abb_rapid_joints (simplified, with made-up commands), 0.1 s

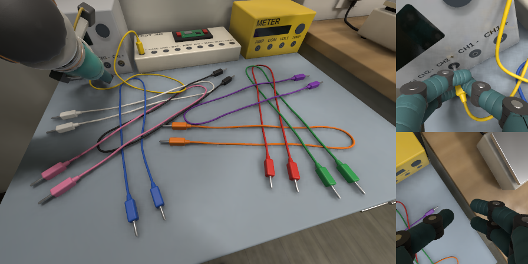R joints 65 81 -45 108 -105 104 -22, 451 -420 233, 15 -32 -94, -51 -84 20, 18, tips 0 -18 145, 12 18 147, -12 17 147. L joints 102 31 -128 101 -149 63 6, 558 131 38, 76 14 -64, -30 -79 -53, 0, tips 0 7 145, 12 2 142, -12 -13 147. Torso joints 487. Base. Head -15 52. Camera 180 -19 236, 59 -15 -79, -25 -97 0
T_ROB_R: MoveAbsJ [64.8,81.0,-44.6,107.7,-105.2,103.7,-22.0], v10, fine, tool0;
T_ROB_R: g_MoveTo 18.5;
T_ROB_R: Set_thumb [0.0,-18.0,145.2];
T_ROB_R: Set_index [11.5,17.7,146.5];
T_ROB_R: Set_middle [-11.5,17.3,146.7];
T_ROB_L: MoveAbsJ [102.5,30.6,-128.1,101.4,-149.2,63.3,5.8], v10, fine, tool0;
T_ROB_L: g_MoveTo 0.0;
T_ROB_L: Set_thumb [0.0,7.2,145.0];
T_ROB_L: Set_index [11.5,2.1,142.0];
T_ROB_L: Set_middle [-11.5,-12.5,147.1];
Set_torso [486.8];
Set_base [0.0,0.0,0.0];
Set_head [-14.6,52.3];

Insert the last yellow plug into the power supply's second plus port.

T_ROB_R: MoveAbsJ [64.9,80.9,-44.7,107.6,-105.3,103.7,-22.0], v10, fine, tool0;
T_ROB_R: g_MoveTo 18.3;
T_ROB_R: Set_index [11.5,17.8,146.9];
T_ROB_R: Set_middle [-11.5,17.9,146.3];
T_ROB_L: MoveAbsJ [102.4,30.6,-128.2,100.9,-149.2,63.2,5.6], v30, fine, tool0;
T_ROB_L: Set_thumb [0.0,-19.3,127.5];
T_ROB_L: Set_index [11.5,13.5,135.0];
T_ROB_L: Set_middle [-11.5,16.5,131.6];
Set_base [-0.1,-0.2,0.0];
Set_head [-14.4,52.3];
